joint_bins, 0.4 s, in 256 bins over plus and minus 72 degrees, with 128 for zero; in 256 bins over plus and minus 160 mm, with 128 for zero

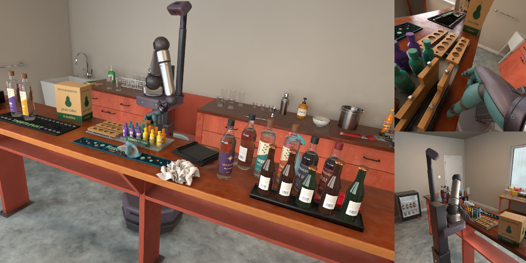R joints -41 39 11 121 127 -58 13, 362 148 29, 34 0 -94, -3 -100 0, 68, tips 15 -10 124, 15 103 125, 6 44 74, -10 40 66, -21 39 60. Torso joints 857. Base. Camera 1835 1021 674, -88 -32 -35, -37 92 9

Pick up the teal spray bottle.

130 131 126 125 126 129 127 181 128 128 128 128 128 128 128 128 128 128 128 128 128 128 128 128 128 128 128
